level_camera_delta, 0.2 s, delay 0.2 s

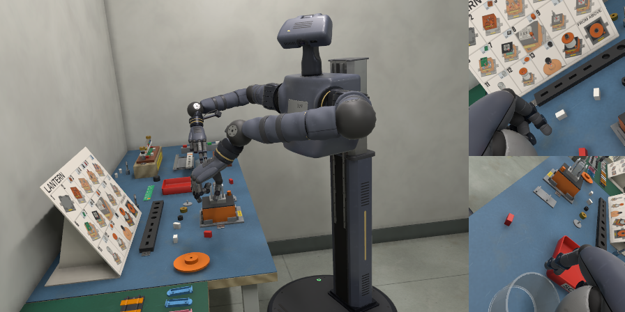R -178 468 1764, 0 100 0, 9 0 -100, 96, tips 15 -10 124, 23 101 126, 6 103 126, -10 40 66, -22 39 60. L -116 424 1132, -3 99 14, 100 1 9, 17, tips 15 -24 124, 16 -70 126, 6 -43 74, -10 -40 66, -22 -39 60. Base. Camera 555, -2 26 97, 100 9 0

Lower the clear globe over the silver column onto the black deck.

R502520500500500500500t500500501i500501500m500499500r500500500l500500500 L484531409491500500501t500500500i500500500m500500500r500500500l500500500 B500500500
